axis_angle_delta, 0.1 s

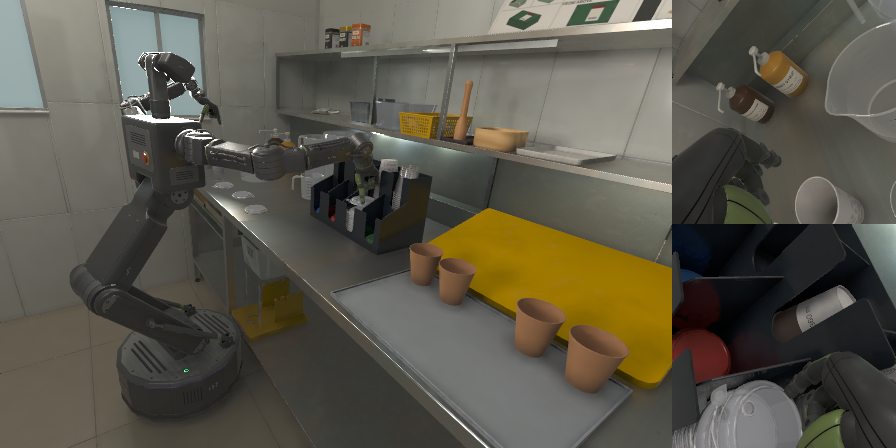R 430 -635 151, 7 -15 -99, 87 48 -1, 51, tips 16 2 125, 15 91 125, 6 44 66, -10 42 59, -21 41 53. L 487 450 297, 3 17 -99, -100 9 -1, 69, tips 15 12 123, 15 -101 125, 6 -43 74, -9 -41 66, -21 -39 59. Base. Camera -588 -1341 512, 72 59 -36, 65 -76 6

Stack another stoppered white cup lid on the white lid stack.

right position: -0.1 0.1 -2.1; rotation: -0.21 -0.94 -0.27 0.1; gripper: 3.6; thumb: 0.0 0.7 0.1; index: 0.1 -0.7 0.1; middle: 0.0 0.0 0.0; ring: 0.0 0.0 0.0; little: 0.0 0.0 0.0
left position: 0.0 0.0 0.0; gripper: 6.9; thumb: 0.0 0.0 0.0; index: 0.0 -0.4 -0.2; middle: 0.0 0.0 0.0; ring: 0.0 0.1 -0.1; little: 0.1 0.0 -0.1
base: 0.0 0.0 0.0
